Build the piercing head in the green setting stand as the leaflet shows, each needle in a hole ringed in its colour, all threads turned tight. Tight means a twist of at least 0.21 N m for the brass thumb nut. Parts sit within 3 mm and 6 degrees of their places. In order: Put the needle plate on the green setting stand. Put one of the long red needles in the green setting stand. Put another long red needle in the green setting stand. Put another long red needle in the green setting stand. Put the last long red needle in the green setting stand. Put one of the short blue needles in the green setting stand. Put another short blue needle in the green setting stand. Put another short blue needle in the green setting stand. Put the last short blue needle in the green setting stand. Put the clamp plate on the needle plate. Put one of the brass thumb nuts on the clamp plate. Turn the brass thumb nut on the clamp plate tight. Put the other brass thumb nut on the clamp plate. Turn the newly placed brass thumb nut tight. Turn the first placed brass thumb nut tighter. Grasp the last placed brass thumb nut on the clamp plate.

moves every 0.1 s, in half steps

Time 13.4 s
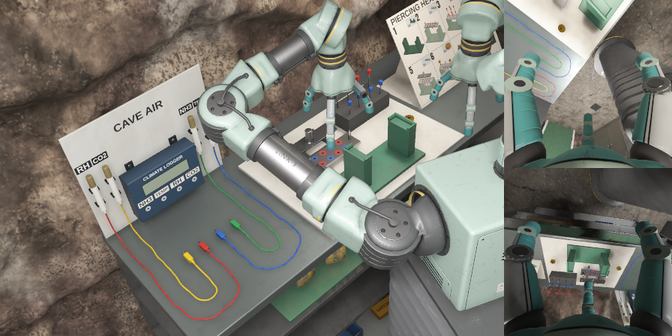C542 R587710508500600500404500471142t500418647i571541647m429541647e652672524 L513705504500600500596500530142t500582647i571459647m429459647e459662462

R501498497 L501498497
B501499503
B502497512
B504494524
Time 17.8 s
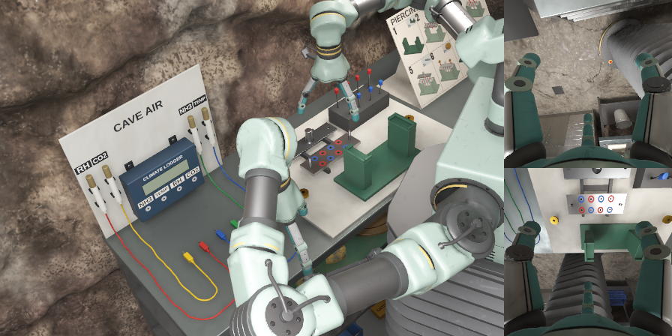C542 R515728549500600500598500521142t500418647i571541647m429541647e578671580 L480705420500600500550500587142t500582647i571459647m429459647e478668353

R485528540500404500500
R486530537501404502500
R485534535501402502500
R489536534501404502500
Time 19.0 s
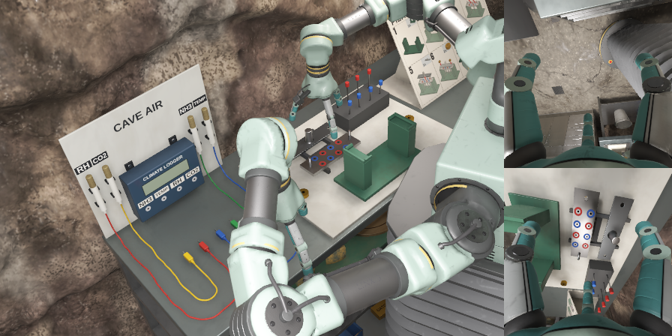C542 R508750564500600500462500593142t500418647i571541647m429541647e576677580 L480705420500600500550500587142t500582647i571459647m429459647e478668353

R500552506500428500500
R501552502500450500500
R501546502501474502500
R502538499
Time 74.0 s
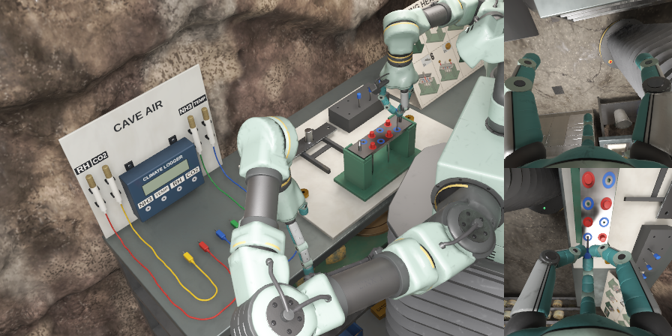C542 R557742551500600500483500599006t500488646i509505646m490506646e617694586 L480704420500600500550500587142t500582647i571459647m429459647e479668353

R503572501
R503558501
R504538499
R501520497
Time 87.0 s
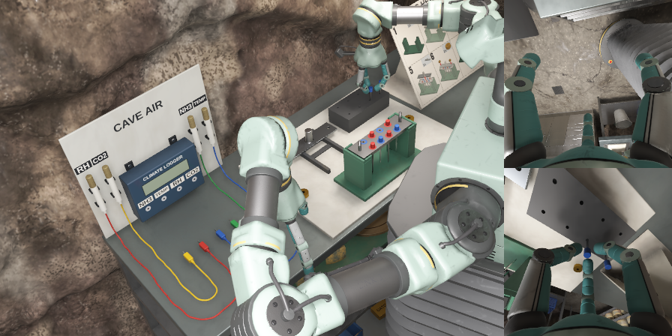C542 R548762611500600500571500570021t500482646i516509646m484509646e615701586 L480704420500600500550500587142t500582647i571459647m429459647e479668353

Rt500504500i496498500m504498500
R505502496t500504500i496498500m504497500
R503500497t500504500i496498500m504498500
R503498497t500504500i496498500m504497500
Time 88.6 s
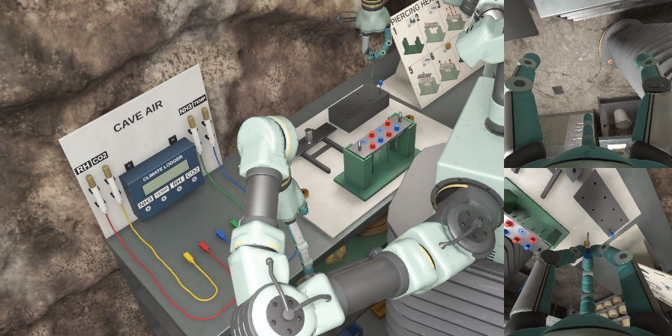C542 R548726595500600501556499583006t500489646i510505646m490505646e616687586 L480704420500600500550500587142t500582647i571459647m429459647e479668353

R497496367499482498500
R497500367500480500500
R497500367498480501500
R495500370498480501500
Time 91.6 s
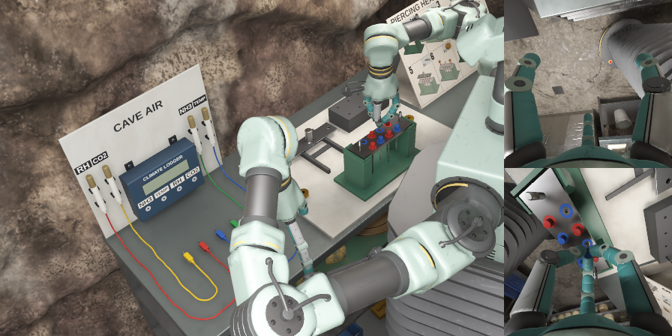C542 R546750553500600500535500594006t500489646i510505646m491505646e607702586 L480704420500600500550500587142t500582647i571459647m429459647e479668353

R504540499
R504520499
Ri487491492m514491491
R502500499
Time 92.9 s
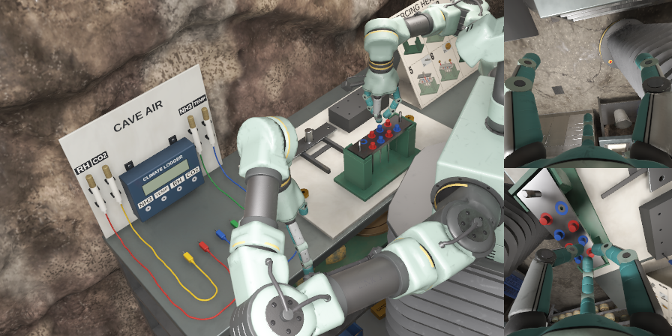C542 R547744556500600500536500593016t500484646i514508646m487507646e608700587 L480704420500600500550500587142t500582647i571459647m429459647e479668353

R520466601500524500500t500498500i503502500m497502500
R525488627500530500500t500498500
R525498633500532500500
R526500635502532499500
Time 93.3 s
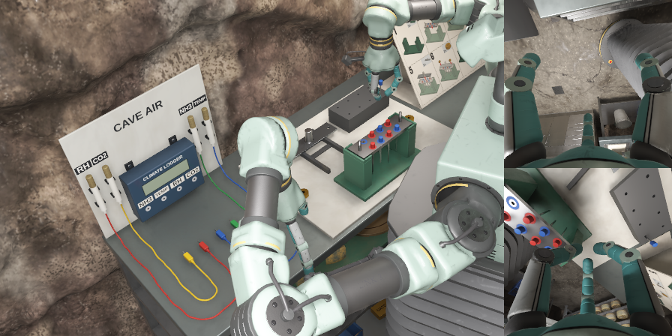C542 R551742578500600499552500585021t500482646i516509646m484509646e618696586 L480704420500600500550500587142t500582647i571459647m429459647e479668353

R525500633502532499500m499501500
R525498633503532501500
R524500632503532501500
R524502630503532501500
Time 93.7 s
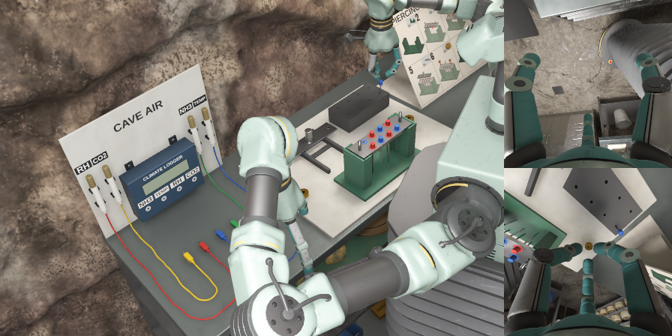C542 R555742601500600500568500573022t500481646i516509646m483510646e623695586 L480704420500600500550500587142t500582647i571459647m429459647e479668353

R523512623502532499500
R518540596502530499500
R511570560502528499500
R505584526502520499500
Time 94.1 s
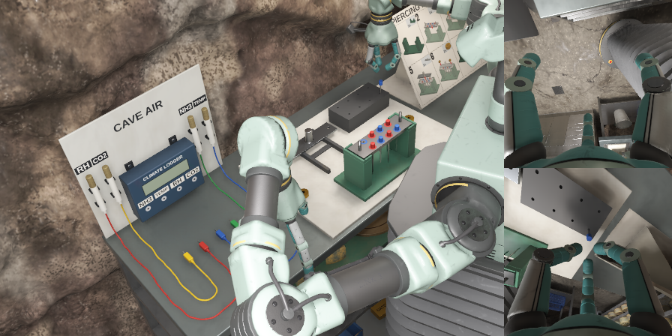C542 R557751617501600500580500560022t500481646i516509646m483510646e620696586 L480704420500600500550500587142t500582647i571459647m429459647e479668353

R505578507
R502558499501504502500
R501542497501502502500
R501522497
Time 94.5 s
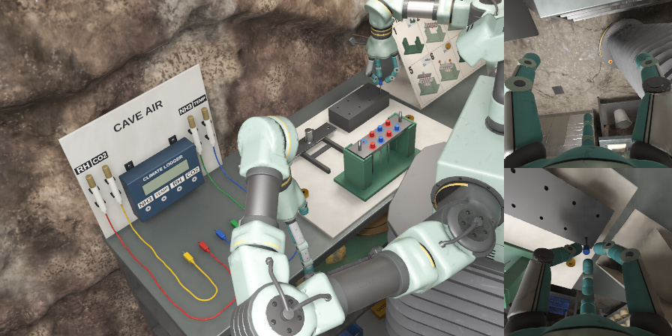C542 R558761618500600500582500557022t500481646i516509646m483510646e621701586 L480704420500600500550500587142t500582647i571459647m429459647e479668353

R501510497
hold
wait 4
R501496496
hold
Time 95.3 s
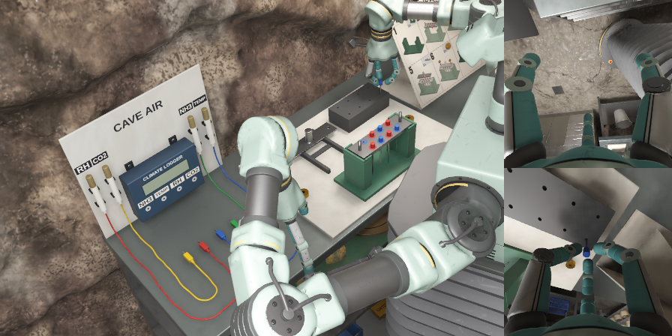C542 R558762618500600500582500557022t500481646i516509646m483510646e621702585 L480704420500600500550500587142t500582647i571459647m429459647e479668353

hold
R501496497
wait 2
R501498497t500504500i496498500m504498500
R501500497
R501502496
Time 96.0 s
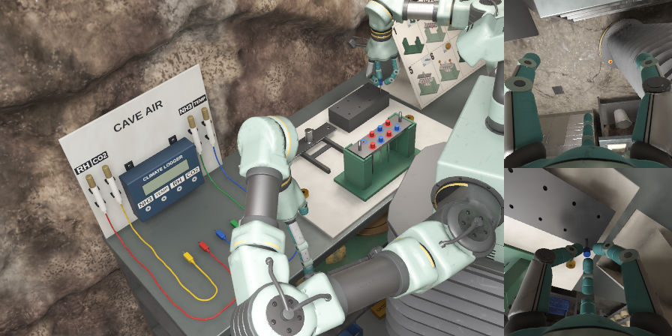C542 R558762618500600500582500557017t500484646i514508646m486509646e621702585 L480704420500600500550500587142t500582647i571459647m429459647e479668353

R501502496t500504500i496498500m504498500
Ri496498500m504498500
R501496497t500504500i496498500m504498500
R501486497t500500501i499500500m500499500
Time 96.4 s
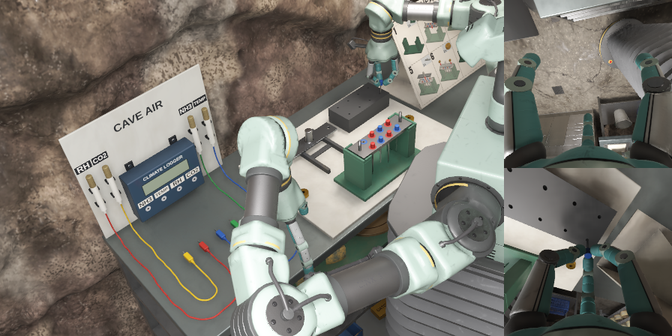C542 R558763618500600500582500557010t500487646i511506647m489507647e621702585 L480704420500600500550500587142t500582647i571459647m429459647e479668353

R501470497t500504498i494496496m506496496
R501442497t500509495i488493492m512493492
R501418497t500513493i484491490m516491490
R501392497500498500500i485492491
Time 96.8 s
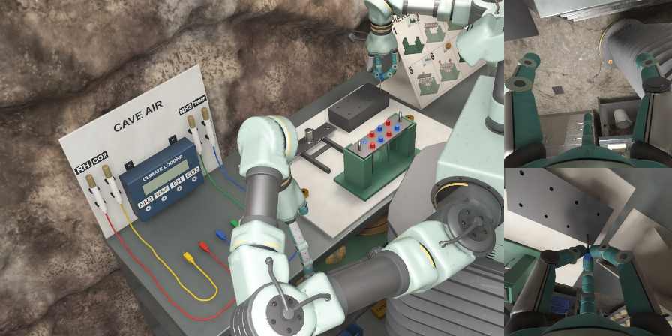C542 R557755618500600500582500557007t500489646i510505646m490506646e621699586 L480704420500600500550500587142t500582647i571459647m429459647e479668353

R501380496t500511494
R497372486500498500500
R494378470500496500500m514492492
R482402438
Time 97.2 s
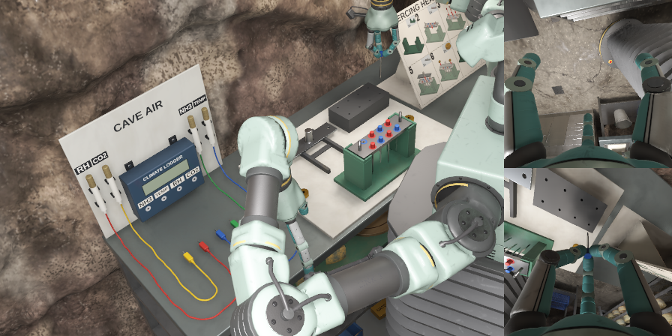C542 R557734616500600500581500558007t500489646i510505646m490506645e619691586 L480704420500600500550500587142t500582647i571459647m429459647e479668353

R474432410
R465462387499496498500
R465482379
R463494375
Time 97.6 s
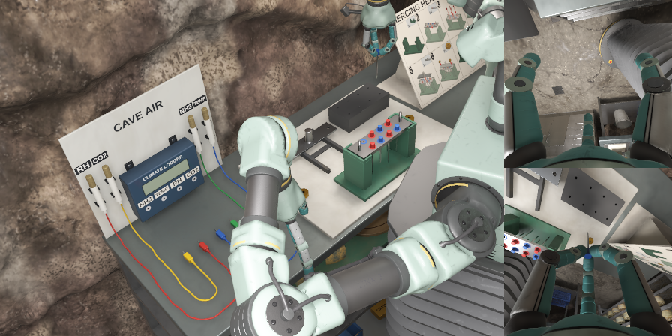C542 R551725599500600501580499560007t500489646i510505646m490506646e617688586 L480704420500600500550500587142t500582647i571459647m429459647e479668353

R463500375500498500500
R463498375500496500500
R463498375
R463498375498496501500m513491491
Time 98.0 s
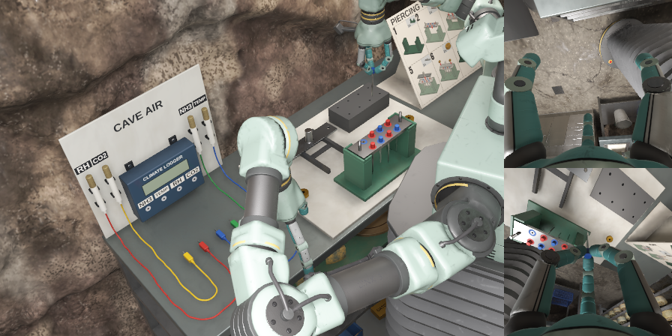C542 R545725577500600501579499562007t500489646i510505646m490506646e610689587 L480704420500600500550500587142t500582647i571459647m429459647e479668353

R463498375
R463498375e415500495
R464498377498498501500
R467504386
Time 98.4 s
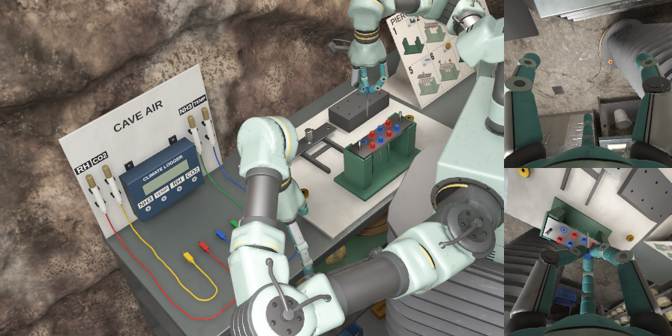C542 R538726556500600501578499563006t500489646i510505646m490506645e596690586 L480704420500600500550500587142t500582647i571459647m429459647e479668353

R473506403498496501500
R482516434
R492522465
R500518487
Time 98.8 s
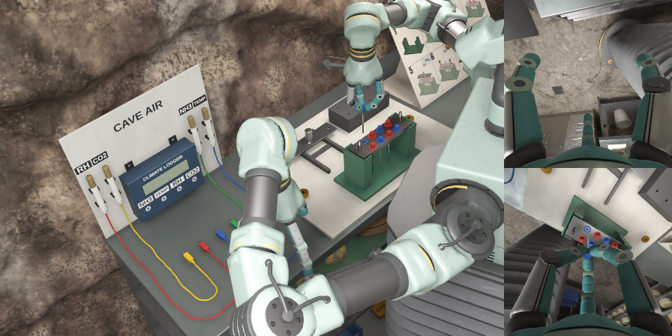C542 R534728542500600500577500564006t500489646i510505646m490506645e585692584 L480704419500600500550500587142t500582647i571459647m429459647e479668353

hold
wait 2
R502498499
hold
hold
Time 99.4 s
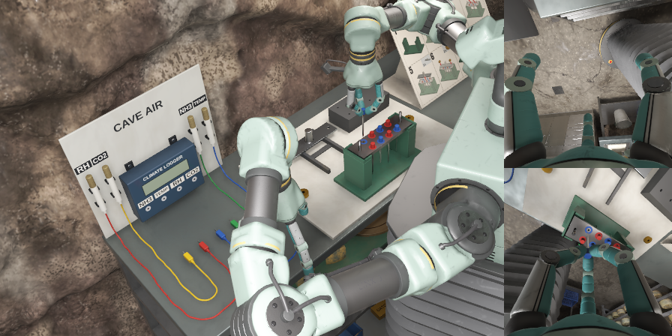C542 R534730542500600500577500564006t500489646i510505646m490506645e585693584 L480704419500600500550500587142t500582647i571459647m429459647e479668353

R503500501
hold
hold
R503498501
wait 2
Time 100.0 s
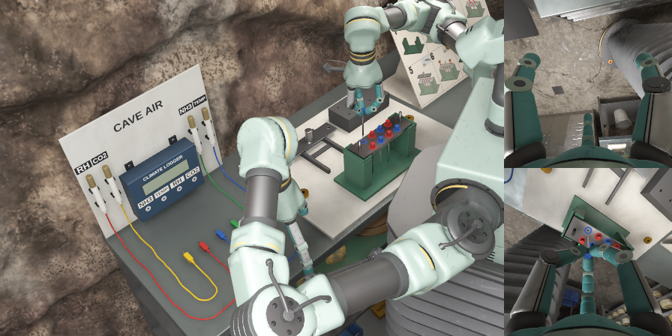C542 R534730542500600500577500564006t500489646i510505646m490506645e585694584 L480704420500600500550500587142t500582647i571459647m429459647e479668353

R504508501
R506520500
R507528502
R504526501
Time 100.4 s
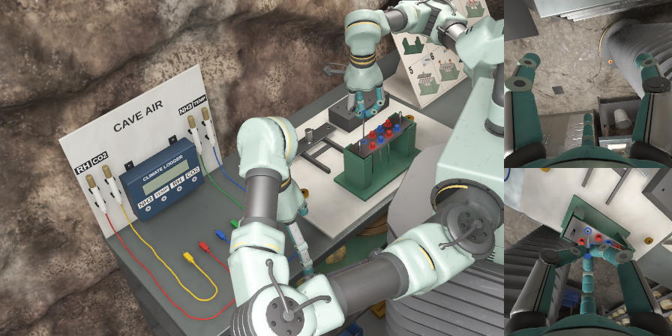C542 R534733543500600500577500564006t500489646i510505646m490506645e586695585 L480704419500600500550500587142t500582647i571459647m429459647e479668353

R503516501
Rt500511493i485493491m512491492
hold
hold
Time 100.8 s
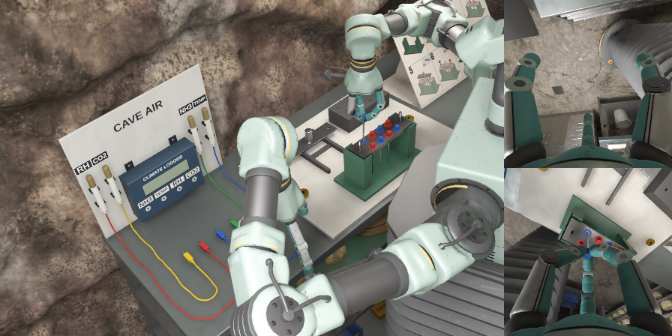C542 R534735543500600500577500564006t500489645i510505646m490506645e587697585 L480704420500600500550500587142t500582647i571459647m429459647e479668353

hold
R504508499
R502520499
R502544499
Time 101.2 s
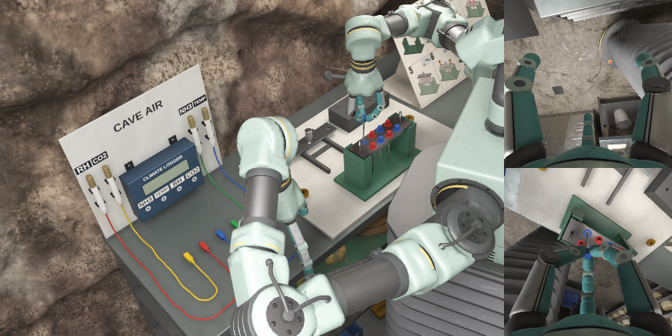C542 R534737543500600500577500564006t500489645i509505646m490506645e587698585 L480704419500600500550500587142t500582647i571459647m429459647e479668353

R502564499
R502574499
R502572499
R502556499
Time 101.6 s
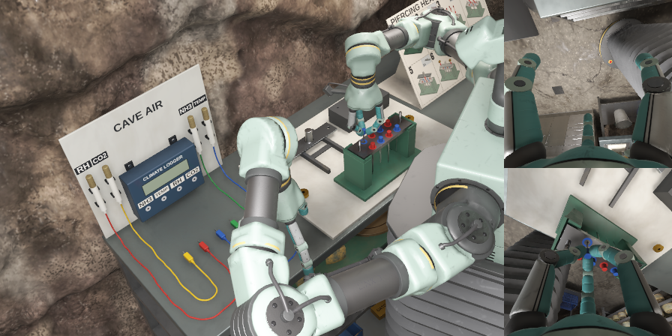C542 R534748543500600500577500564006t500489645i509505645m490506645e588705584 L480704420500600500550500587142t500582647i571459647m429459647e479668353

R502540499
R502520499
hold
R504500499
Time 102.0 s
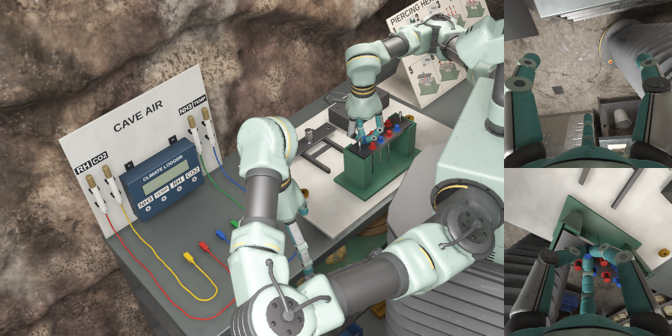C542 R534754543500600500577500564006t500489645i509505645m490505645e589708584 L480704419500600500550500587142t500582647i571459647m429459647e479668353

hold
hold
R502498499
Rt500509496i489494494m510494495
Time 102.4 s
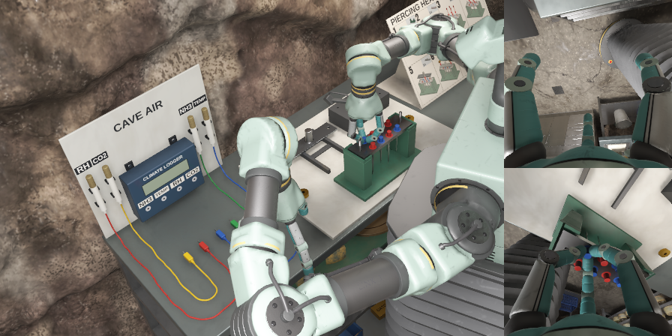C542 R534754543500600500577500564006t500489645i509505645m490505645e589708584 L480704419500600500550500587142t500582647i571459647m429459647e479668353

R502496499t500503498i496498498m503498498
Rt500499500i501500500m499500500
R502494499t500498500i502501500m498501500
R502492499t500497500i503502500m497501500
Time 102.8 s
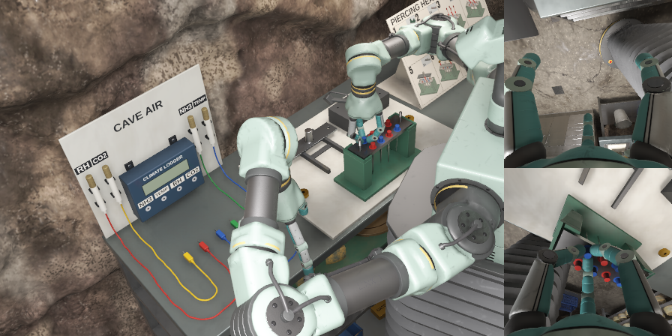C542 R534754543500600500577500564011t500486646i511506646m488507646e589708584 L480704420500600500550500587142t500582647i571459647m429459647e479668353

R502482499t500496500i503502500m497502500e493498498
R500470500t500490500i509506500m491505500
R494448506500502500500t500491501
R483432519502504499500i507504501m493504501
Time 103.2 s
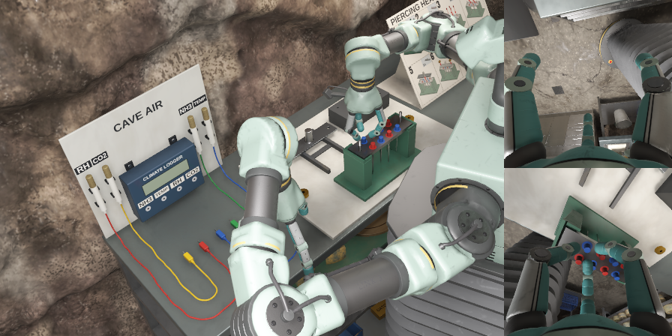C542 R533748543500600500577500564029t500477646i519511646m481511646e588706584 L480704420500600500550500587142t500582647i571459647m429459647e479668353

R458440543502512499500t500497501i504502501
R435464568500522500500
R420488584500528500500
R414498591500530500500
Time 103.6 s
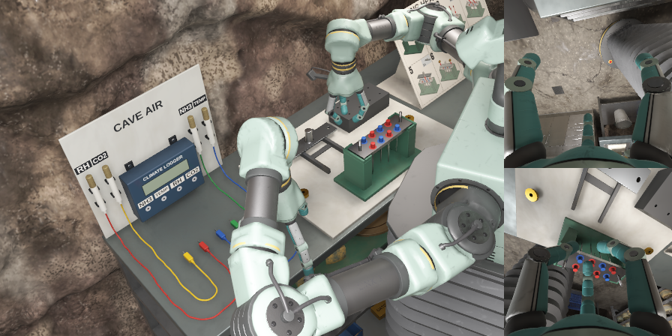C542 R522742555501600500584500554033t500475647i521512647m479512647e585700584 L480704419500600500550500587142t500582647i571459647m429459647e479668353

R414500591500530500500
R414502593501530502500e443496482
R418512589503530501500e441506479
R422526584503530501500
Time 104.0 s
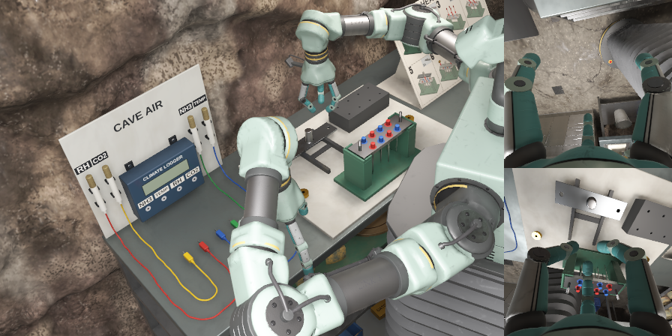C542 R507743571501600500593499537033t500475647i521512647m479512647e576698582 L480704420500600500550500587142t500582647i571459647m429459647e479668353

R437552567503530501500
R454574549503530501500
R476590528503526501500
R490590514501522502500e490548489
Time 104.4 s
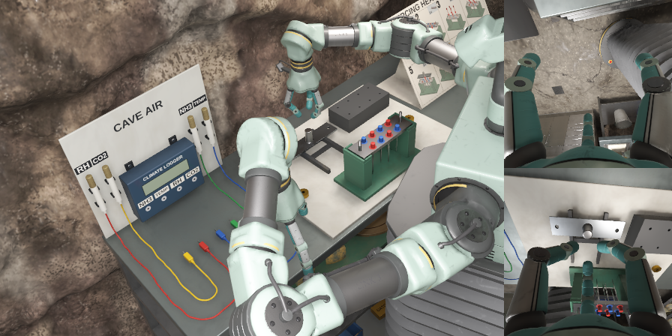C542 R499756579501600500598499521033t500475647i521512647m479512647e569704578 L480704419500600500550500587142t500582647i571459647m429459647e479668353

R499574503501514502500
R502550499
R504526499
hold
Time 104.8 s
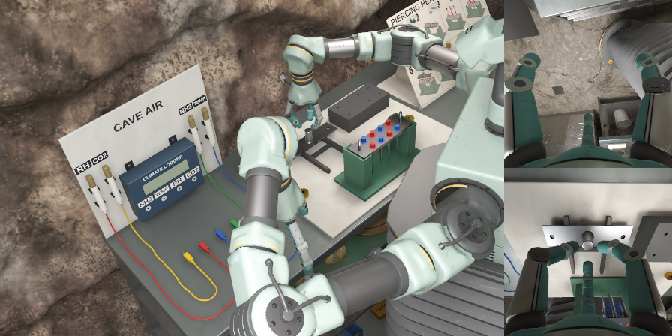C542 R498765580501600500599499516033t500475647i521512647m479512647e569709577 L480704419500600500550500587142t500582647i571459647m429459647e479668353

hold
hold
R502504499
R502512499
R504526499
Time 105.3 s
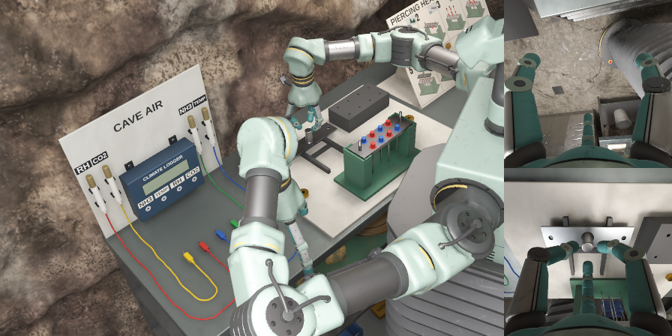C542 R498767580501600500599499516033t500475647i521512647m479512647e569710577 L480704419500600500550500587142t500582647i571459647m429459647e479668353

R504534499
R504534499501502502500
R502526499
R502512499
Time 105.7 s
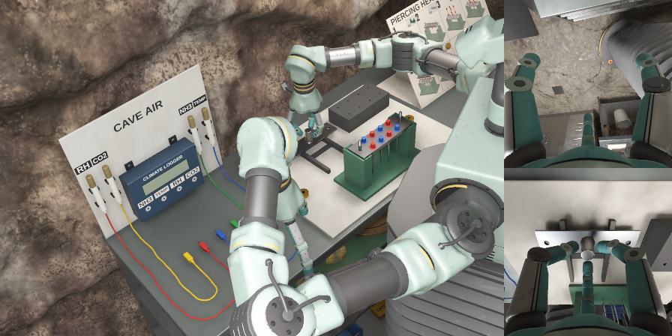C542 R499772580500600500599500516033t500475647i521512647m479512647e569714576 L480704420500600500550500587142t500582647i571459647m429459647e479668353

R502504499
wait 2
R502498499t500505500i495498500m505498500
R502500499
Rt500505500i495497500m505497500
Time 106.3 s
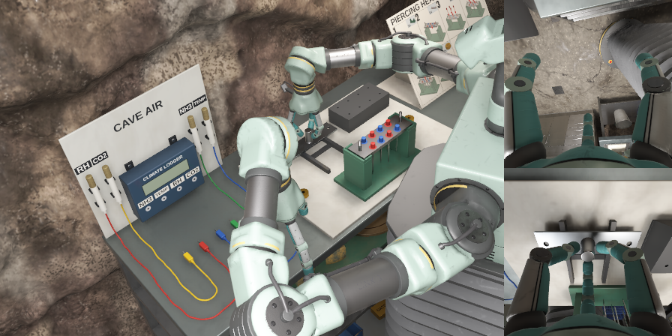C542 R498773579500600501599500516027t500479647i519511647m481511647e569714576 L480704419500600500550500587142t500582647i571459647m429459647e479668353

R504500499t500505500i495497500m505497500
R504500499t500505500i495497500m505497500
R504500499t500505500i495497500m505497500
Rt500505498i494496497m506496497
Rt500515492i482489488m518489488
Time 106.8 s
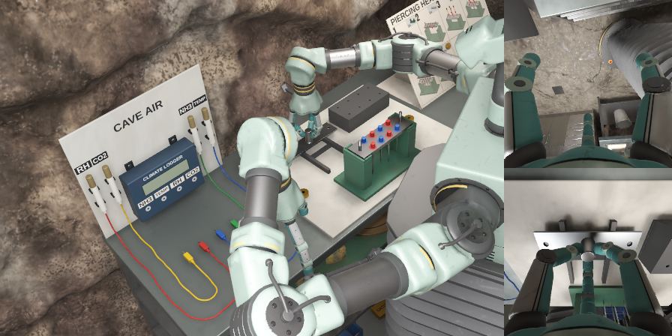C542 R498773579500600501599500516018t500483648i515509648m485508648e570715576 L480704419500600500550500587142t500582647i571459647m429459647e479668353

R502492499t500523486i471483478m529483478
R502478499t500526484i469482475m531482475
R502450499m530483476
R502422499498500501500
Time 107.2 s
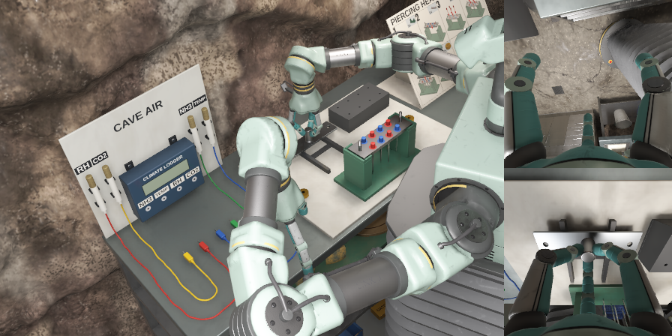C542 R498771580500600500599500516015t500484646i514508646m487508646e570713577 L480704420500600500550500587142t500582647i571459647m429459647e479668353

R504392499
R505374496
R512362491
R524364483
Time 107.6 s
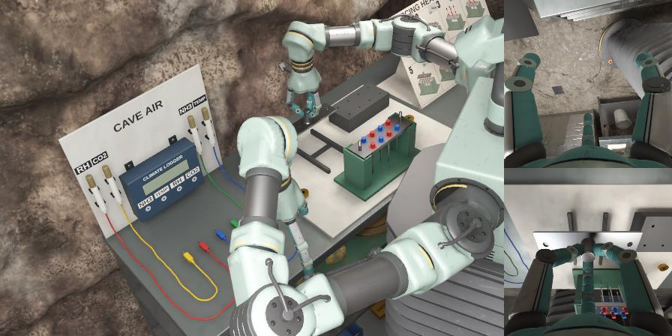C542 R499752579500600500599500516015t500484646i514508646m487508646e570701579 L480704420500600500550500587142t500582647i571459647m429459647e479668353

R550382467e526442514
R575406449
R598442435
R609468426
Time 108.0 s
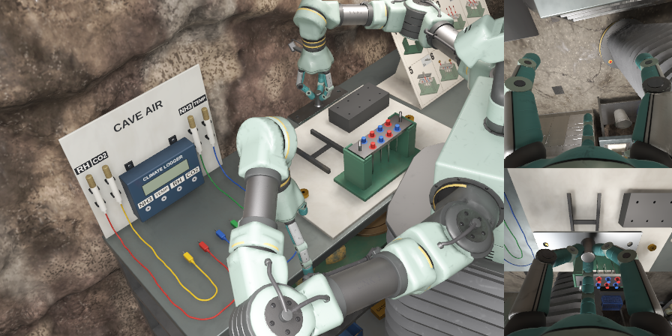C542 R510735572500600500599500516015t500485646i514508646m487508646e578693582 L480704420500600500550500587142t500582647i571459647m429459647e479668353

R616486422
R618494419
R616496420
R611498424e557524509
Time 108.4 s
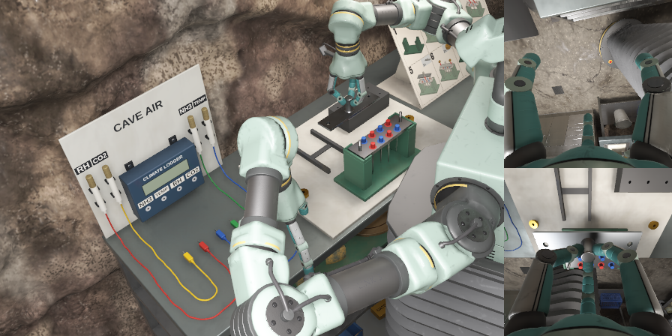C542 R529734559499600500599501516015t500485646i514508646m487508646e591695586 L480704420500600500550500587142t500582647i571459647m429459647e479668353

R599498432e544520505
R583500442
R556504461
R532510478
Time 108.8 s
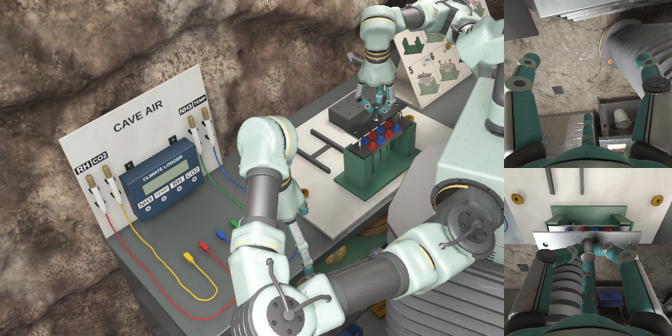C542 R544734548499600500599501516015t500485646i514508646m487508646e599698587 L480704420500600500550500587142t500582647i571459647m429459647e479668353

R514510491
hold
hold
hold
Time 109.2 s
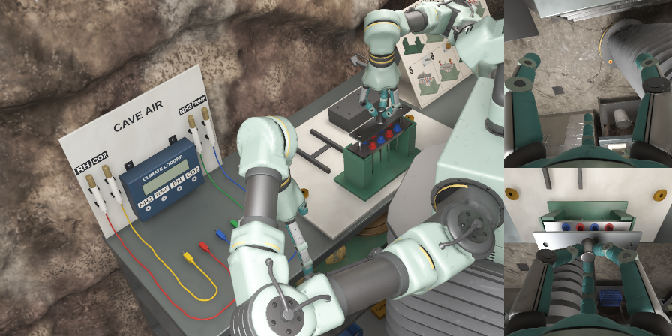C542 R546736547500600500599500516015t500485646i514508646m487508646e600699587 L480704420500600500550500587142t500582647i571459647m429459647e479668353

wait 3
R501494497
hold
hold
R501498496502498499500
R500502494
R500508494501498497500
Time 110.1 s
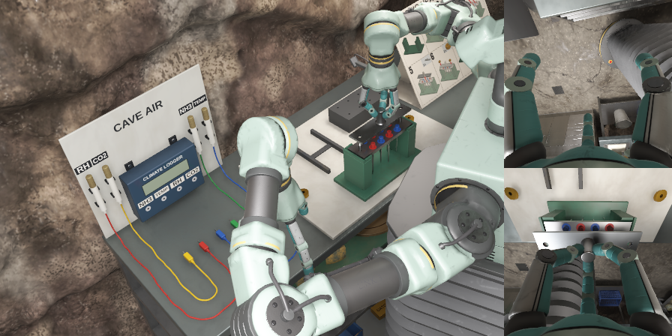C542 R546737547500600500599500516015t500485646i514508646m487508646e599699586 L480704420500600500550500587142t500582647i571459647m429459647e479668353

R501512496
R502516499
R502518499
R502520499
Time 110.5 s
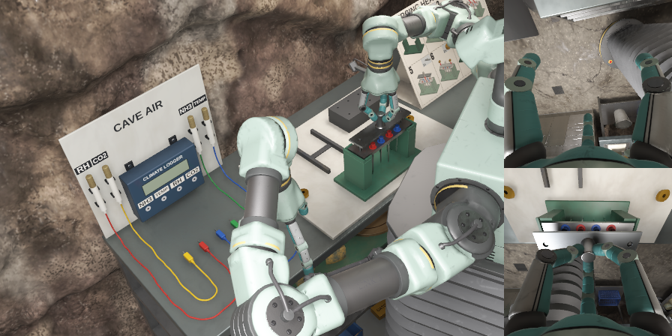C542 R545740547501600500599499517015t500485646i514508646m487508646e599701586 L480704420500600500550500587142t500582647i571459647m429459647e479668353

R501516497
R502510499
R504506499
hold
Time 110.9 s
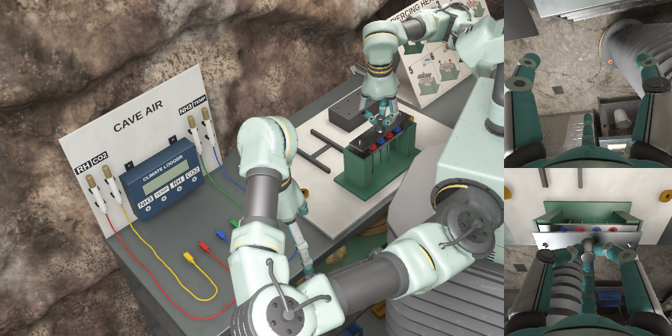C542 R545743547501600500599499517015t500485646i513508646m487508646e599703586 L480704420500600500550500587142t500582647i571459647m429459647e479668353

hold
hold
R502502499500504500500
hold
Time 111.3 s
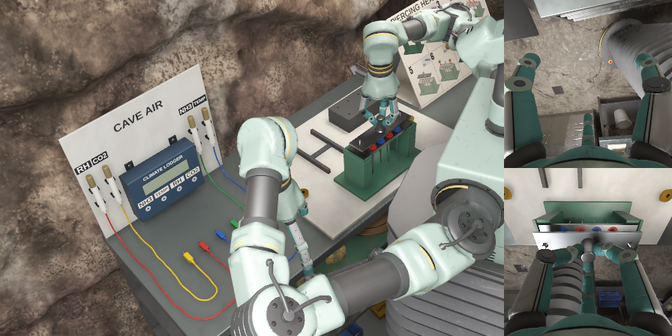C542 R545743547501600500599499516015t500485646i514508646m487508646e600703586 L480704419500600500550500587142t500582647i571459647m429459647e479668353

R504502501500504500500
R504504501
hold
R502500499
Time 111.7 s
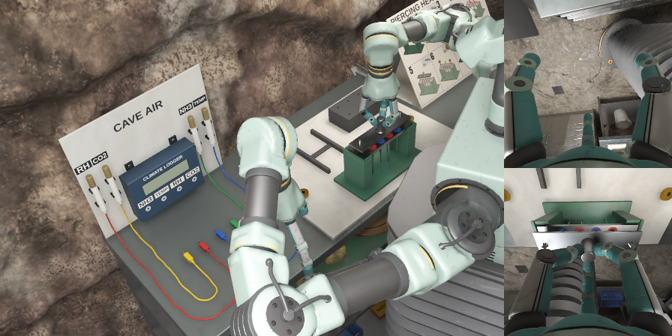C542 R546744547501600500599499515015t500485646i514508646m487508646e600703586 L480704420500600500550500587142t500582647i571459647m429459647e479668353

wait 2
R502498499t500513494i483489490m516490490
Rt500499500i499500500m501500500
R502496499t500498500i501501500m499501500
R501494497t500497500i502501500m498501500
R497486497t500497499i503501499m497501499
